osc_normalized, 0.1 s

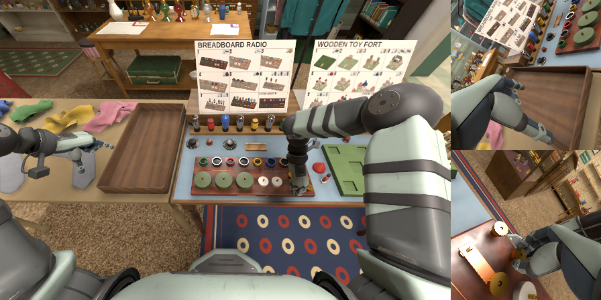R 394 -249 812, 0 0 -100, -99 -14 0, 17, tips 12 24 104, 21 54 105, 5 53 105, -9 37 47. L 402 387 975, 0 0 -100, -86 50 0, 61, tips 12 11 103, 13 -89 104, 5 -36 62, -9 -34 55. Base. Camera 126 2 1397, 59 1 -80, 2 -100 0

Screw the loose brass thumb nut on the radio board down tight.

[0.000, 0.000, 0.000, -0.007, 0.000, 0.039, 0.91, -0.010, -0.041, 0.010, 0.006, 0.025, 0.006, 0.000, 0.019, 0.006, 0.000, 0.000, 0.000, 0.000, 0.000, 0.000, 0.000, 0.000, 0.000, -0.52, 0.000, 0.000, 0.000, 0.000, 0.000, 0.000, 0.000, 0.000, 0.000, 0.000, 0.000, 0.000, 0.000, 0.000, 0.000]
